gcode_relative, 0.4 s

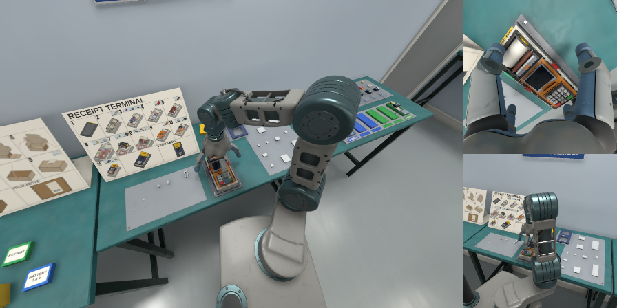R 393 189 69, 0 0 -100, -95 -33 0, 160, tips 0 -94 158, 94 0 157, 0 93 157, -94 0 157. Base. Camera 13 159 636, 59 -4 -81, -6 -100 0

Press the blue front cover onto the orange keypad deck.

G91 G1 X26.7 Y-9.9 Z8.8 A0.0 B0.0 C-9.4 S158.2
M100 (thumb) 0.0 3.4 1.3
M100 (index) -6.4 0.0 2.3
M100 (middle) 0.0 -7.8 2.8
M100 (ring) 6.4 0.0 2.3
